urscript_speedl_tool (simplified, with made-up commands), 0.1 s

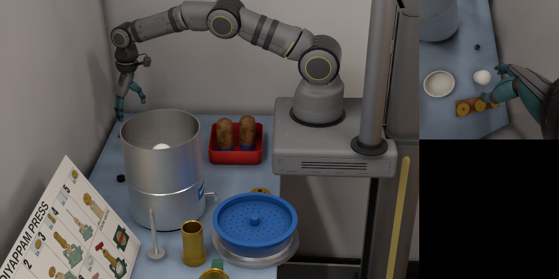R -249 870 1621, 48 84 26, -73 55 -41, 71, tips 13 29 104, 20 111 91, 3 115 97. Base. Camera 1780, -3 53 85, 100 5 0

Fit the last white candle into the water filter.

speedl(in_tool([0.011, 0.079, 0.099, -0.05, 0.01, 0.00]), a=5)
rq_move(30)
set_thumb([0.000, 0.000, 0.000])
set_index([0.000, 0.000, 0.000])
set_middle([0.000, 0.000, 0.000])
set_base([0.000, 0.000, 0.00])
